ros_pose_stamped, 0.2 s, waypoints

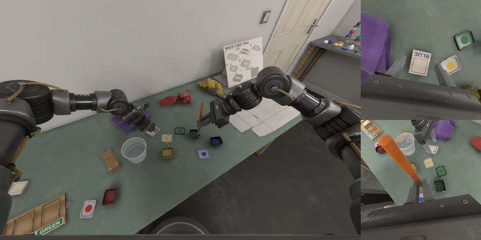R 508 -85 198, 4 67 -74, 100 -7 -1, 10. L 611 159 37, 34 -25 -91, -59 -81 0, 75. Base. Head 0 48. Camera 130 -1 642, 67 0 -74, 0 -100 0
right_pose: {position: {x: 0.5079, y: -0.0847, z: 0.1983}, orientation: {x: -0.684, y: -0.635, z: -0.261, w: 0.247}}
right_gripper: {position: 0.0103}
left_pose: {position: {x: 0.6106, y: 0.1592, z: 0.0368}, orientation: {x: 0.928, y: -0.304, z: 0.204, w: 0.066}}
left_gripper: {position: 0.0750}
base: {forward: 0.0000, left: 0.0000, turn_left: 0.000}
head: {pan: 0.000, tilt: 0.839}

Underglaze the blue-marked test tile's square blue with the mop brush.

right_pose: {position: {x: 0.5072, y: -0.0843, z: 0.1987}, orientation: {x: -0.683, y: -0.635, z: -0.262, w: 0.247}}
right_gripper: {position: 0.0002}
left_pose: {position: {x: 0.6135, y: 0.1571, z: 0.0226}, orientation: {x: 0.928, y: -0.304, z: 0.206, w: 0.066}}
